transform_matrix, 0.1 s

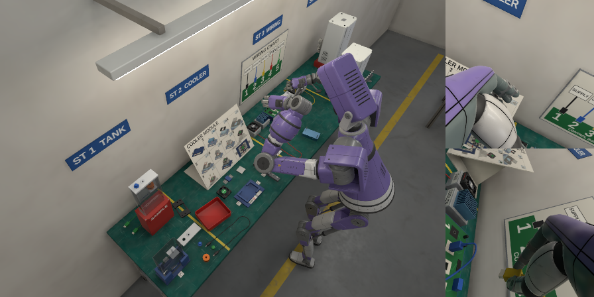R 483 -521 177, 70 -15 -70, 51 79 33, 3, tips 16 33 124, 16 59 126, 7 45 63, -10 43 56. L 428 -84 460, 17 -78 -60, -95 -30 12, 96, tips 15 12 123, 21 -106 124, 4 -106 125, -13 -107 122. Base. Camera 157 1031 1454, 29 -56 -78, -89 -45 -1
right matrix: -0.507 0.508 0.696 0.483 0.589 0.794 -0.150 -0.521 -0.629 0.334 -0.702 0.177; gripper: 0.003; thumb: 0.016 0.033 0.124; index: 0.016 0.059 0.126; middle: 0.007 0.045 0.063; ring: -0.010 0.043 0.056
left matrix: 0.274 -0.946 0.175 0.428 -0.551 -0.303 -0.778 -0.084 0.789 0.117 -0.604 0.460; gripper: 0.096; thumb: 0.015 0.012 0.123; index: 0.021 -0.106 0.124; middle: 0.004 -0.106 0.125; ring: -0.013 -0.107 0.122
base: 0.000 0.000 0.000

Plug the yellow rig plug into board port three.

right matrix: -0.627 0.343 0.699 0.491 0.344 0.927 -0.147 -0.494 -0.699 0.149 -0.700 0.148; gripper: 0.000; thumb: 0.018 0.052 0.118; index: 0.019 0.040 0.119; ring: -0.010 0.042 0.056
left matrix: 0.274 -0.946 0.174 0.428 -0.550 -0.302 -0.778 -0.084 0.789 0.117 -0.603 0.460
